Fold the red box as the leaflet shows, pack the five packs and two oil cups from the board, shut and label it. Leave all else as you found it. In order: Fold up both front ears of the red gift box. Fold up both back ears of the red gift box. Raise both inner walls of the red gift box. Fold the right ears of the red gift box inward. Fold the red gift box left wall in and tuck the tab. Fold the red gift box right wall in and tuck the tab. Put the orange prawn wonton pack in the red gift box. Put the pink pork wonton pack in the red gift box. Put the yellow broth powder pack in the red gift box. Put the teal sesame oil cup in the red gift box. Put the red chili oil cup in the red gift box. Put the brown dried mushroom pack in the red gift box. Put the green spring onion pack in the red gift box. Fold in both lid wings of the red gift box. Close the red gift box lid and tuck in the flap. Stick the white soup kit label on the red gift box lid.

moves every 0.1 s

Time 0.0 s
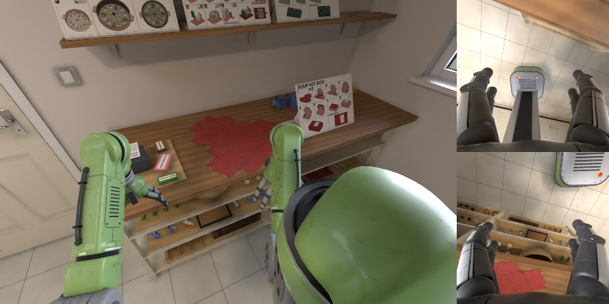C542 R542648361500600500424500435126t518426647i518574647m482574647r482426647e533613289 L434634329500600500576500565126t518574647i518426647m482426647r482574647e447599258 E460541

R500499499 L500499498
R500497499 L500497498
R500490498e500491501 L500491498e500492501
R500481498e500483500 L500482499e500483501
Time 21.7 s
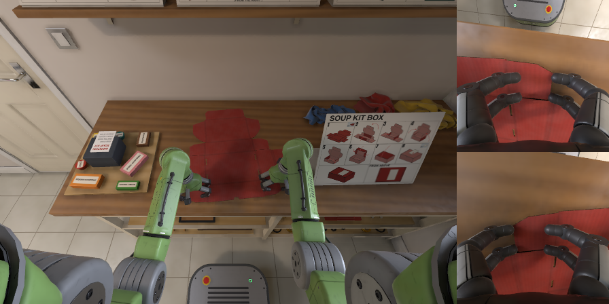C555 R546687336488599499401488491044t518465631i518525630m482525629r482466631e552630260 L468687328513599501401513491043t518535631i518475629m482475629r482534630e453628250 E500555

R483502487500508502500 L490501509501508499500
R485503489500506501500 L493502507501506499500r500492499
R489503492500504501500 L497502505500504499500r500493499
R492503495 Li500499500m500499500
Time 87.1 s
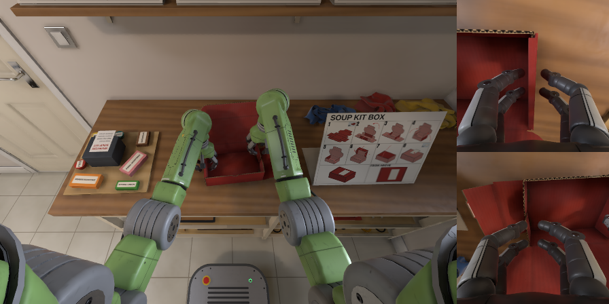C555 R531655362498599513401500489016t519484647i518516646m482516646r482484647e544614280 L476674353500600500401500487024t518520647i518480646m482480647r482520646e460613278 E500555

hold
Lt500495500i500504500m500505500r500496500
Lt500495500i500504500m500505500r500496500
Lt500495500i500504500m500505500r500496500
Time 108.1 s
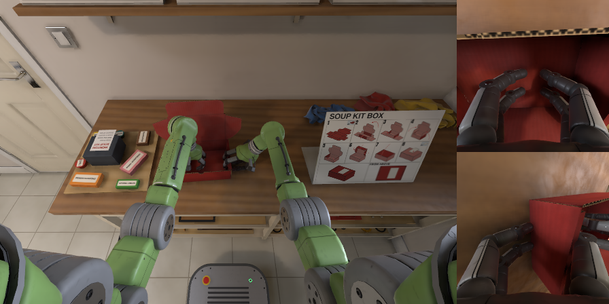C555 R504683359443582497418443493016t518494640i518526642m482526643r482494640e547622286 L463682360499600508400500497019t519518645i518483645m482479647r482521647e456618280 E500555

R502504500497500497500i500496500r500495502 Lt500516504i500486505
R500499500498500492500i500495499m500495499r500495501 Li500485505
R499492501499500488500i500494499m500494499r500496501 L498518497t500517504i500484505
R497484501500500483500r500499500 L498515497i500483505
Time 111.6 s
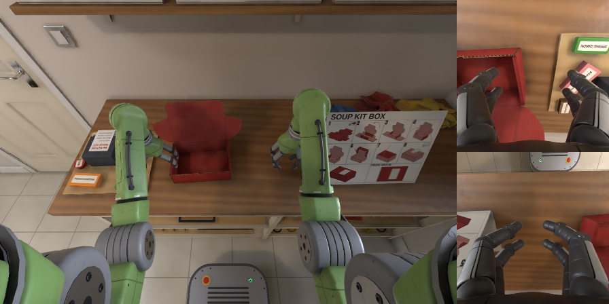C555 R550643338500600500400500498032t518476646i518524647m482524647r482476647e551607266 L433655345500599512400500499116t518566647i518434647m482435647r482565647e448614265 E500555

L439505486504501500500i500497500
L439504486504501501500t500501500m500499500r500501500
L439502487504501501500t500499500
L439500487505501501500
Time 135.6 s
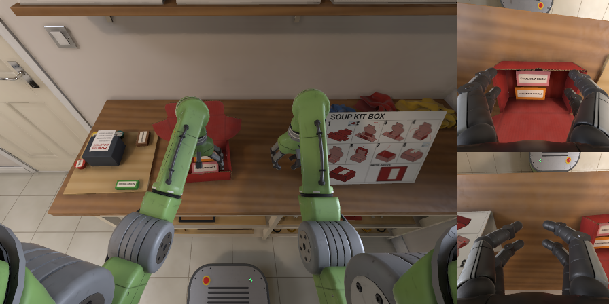C555 R550644339500600500400500498032t518476646i518524647m482524647r482476647e551607266 L478651341500600501400500492118t518567646i518433647m482433647r482567646e459607268 E500555

hold
hold
hold
hold
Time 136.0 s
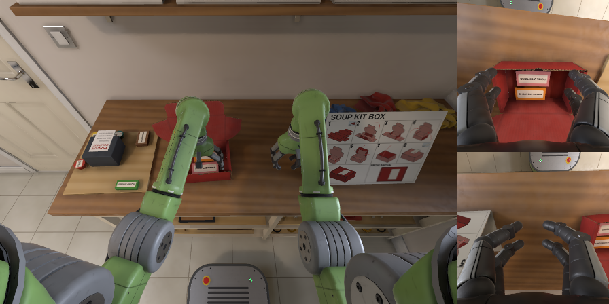C555 R550644338500600500400500498032t518476646i518524647m482524647r482476647e551607265 L478651340500600500400500492118t518567646i518433647m482433647r482567646e459606267 E500555

L500499497
hold
hold
L500500499
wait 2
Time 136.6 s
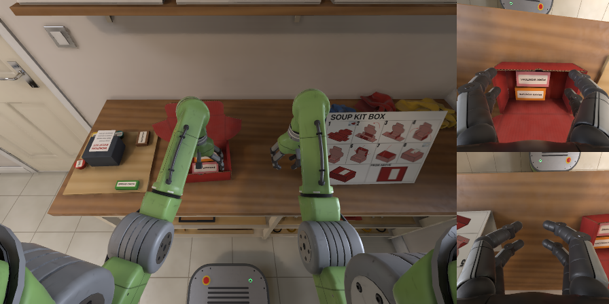C555 R550644338501600500400500498032t518476646i518524647m482524647r482476647e551607266 L478651340500600500400500492118t518567646i518433647m482433647r482567646e459606267 E500555

B500502498
B500510494
B499521489
B498533483
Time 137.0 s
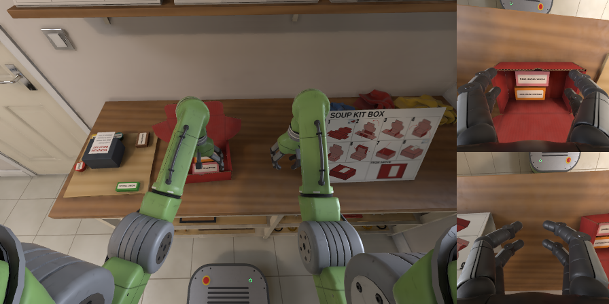C556 R549644338500600500400500498032t518476646i518524647m482524647r482476647e549607266 L477651340499600500400499492118t518567646i518433647m482433647r482567646e457606267 E500555

B497543478
B497552474
B497558471
B497563468
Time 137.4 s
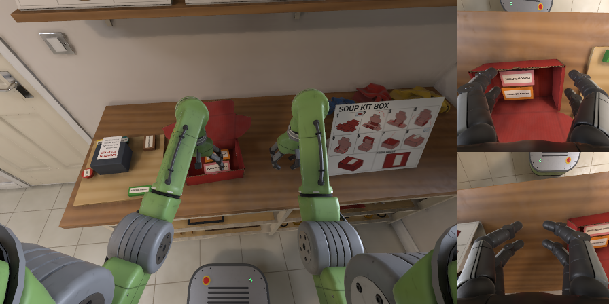C555 R550644339501600500400501498032t518476646i518524647m482524647r482476647e553607267 L478651340500600500400500492118t518567646i518433647m482433647r482567646e461607267 E500555

B498565466
B498566466
B497564467
B497560469
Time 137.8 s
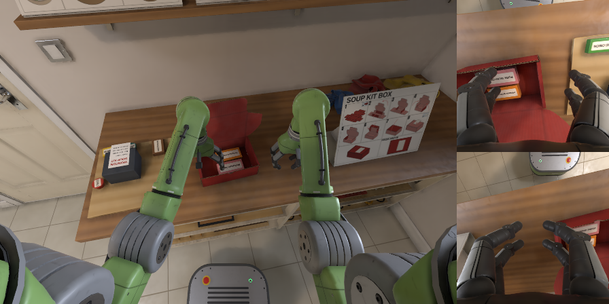C555 R550644338501600500400501498032t518476646i518524647m482524647r482476647e554607266 L478652340500600500400500492118t518567646i518433647m482433647r482567646e462606267 E500555

B498554472
B498546476
B498537481
B498526487
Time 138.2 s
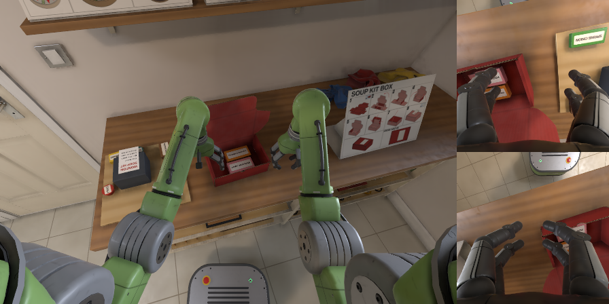C555 R551644339501600500400501498032t518476646i518524647m482524647r482476647e554607266 L479652340500600500400500492118t518567646i518433647m482433647r482567646e462606267 E500555

B499514493
hold
hold
hold
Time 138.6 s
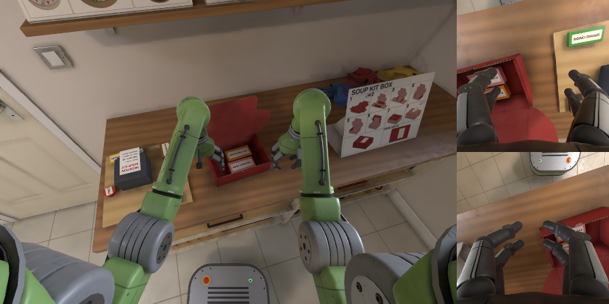C555 R550644338500600500400500498032t518476646i518524647m482524647r482476647e551607266 L478651340500600500400500492118t518567646i518433647m482433647r482567646e459606267 E500555

hold
hold
hold
L490499499500495500500t500494500i500505500m500505500r500494500
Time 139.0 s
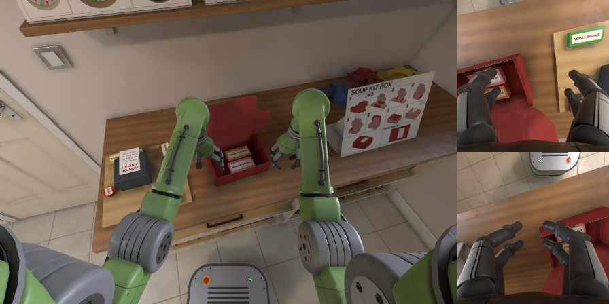C555 R550644338501600500400501498032t518476646i518524647m482524647r482476647e551607266 L478651340500600500400500492117t518566646i518433647m482433647r482567646e459606267 E500555

L481499500500489500500t500489500i500510500m500511500r500488500e495505500
Re500500501 L466499501500481500500t500489500i500511500m500511500r500488500e491511501
L454499503500474500500t500493500i500510500m500511500r500488500e488511502
L444499503500469500500t500495500i500511500m500512500r500488500e486505502
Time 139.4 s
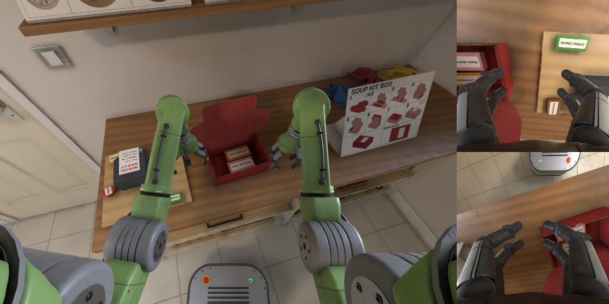C555 R550643338500600500400500498032t518476646i518524647m482524647r482476647e550606266 L462651341500600500407500462092t518554646i518446647m482447647r482552647e455609267 E500555

L440499503500467500500t500496500i500511500m500512500r500488500e485504504
L439499503500466501500t500494500i500511500m500512500r500488500e485502506
L439499503500466501500t500493500i500511500m500511500r500495500e484499508
L440499505500467501500t500492500i500504500m500505500r500495500e483496511
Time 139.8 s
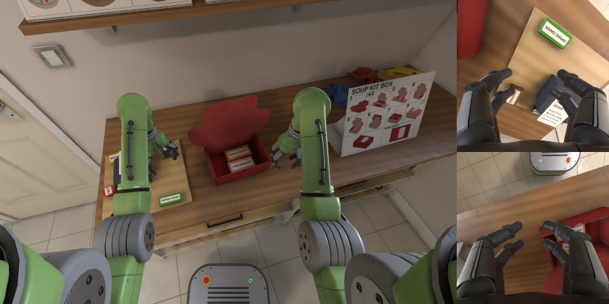C555 R550643338500600500400500498032t518476646i518524647m482524647r482476647e551606266 L441650342501600500431500428073t518547646i518458647m482460647r482540647e449609269 E500555

L441500508500467501500t500491500i500505500m500504500r500496500
L441501512500468501500t500491500i500504500
L440503516500468501500t500498500i500508499m500507499r500493499
L440503519501469501500t500499500i500502500m500501500r500499500
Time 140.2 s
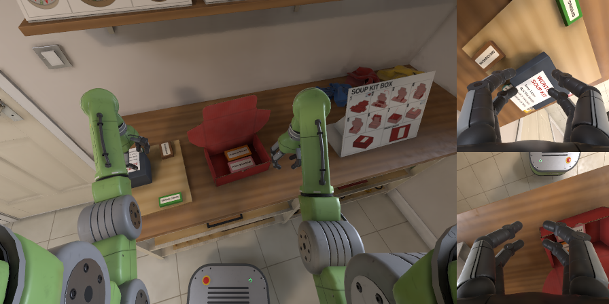C555 R550643338500600500400500498032t518476646i518524647m482524647r482476647e551607266 L413652348501600499476499403057t518538646i518465647m482466646r482534646e440606277 E500555

L440504520501469501500t500496500i500504500m500504500r500496500
L441504520501469501500t500497500i500498500m500498500r500502500
L442503520501469501500r500502500
L444502519501471502500i500498500
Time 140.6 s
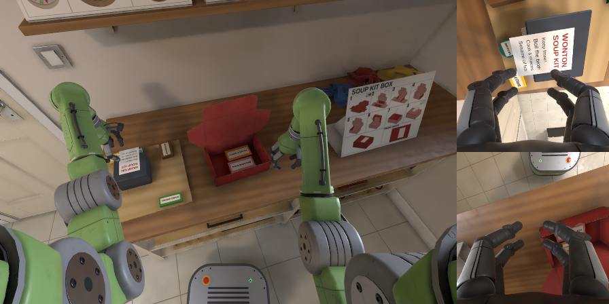C555 R550643338501600500400501498032t518476646i518524647m482524647r482476647e551607265 L392654355502600499514498401055t518536646i518465647m482465646r482535646e427601288 E500555

L448502518501473502500
Re500499502 L460502514502479502500e475491520
L474501509502486502500e483495513
L488500504501493501500e493498506
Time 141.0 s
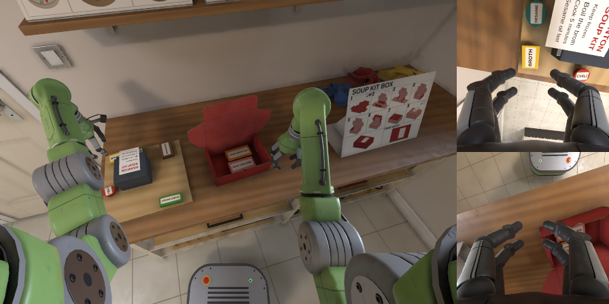C556 R550643338501600500400501498032t518476646i518524647m482524647r482476647e551606265 L374655361501600499545499411055t518536646i518464647m482464646r482536646e417596296 E500555

L498498501501498501500e498499503
L502498500e501501501
Le501501501
hold
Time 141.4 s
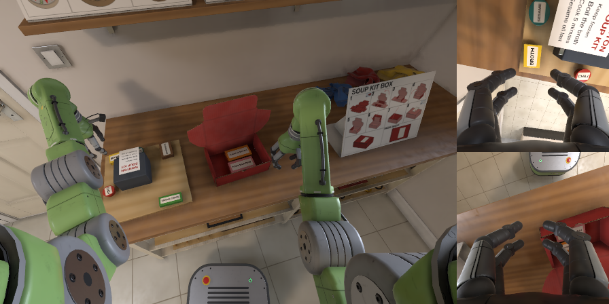C555 R550643338501600500400501498032t518476646i518524647m482524647r482476647e551606265 L373655361501600500545500411055t518536646i518464647m482464646r482536646e416595297 E500555

hold
L500505501500502501500i500501500e500497502
L500512502500504501500t500496499i500506499m500506499r500494499
L501522502500504501500t500499500i500501500m500501500r500499500
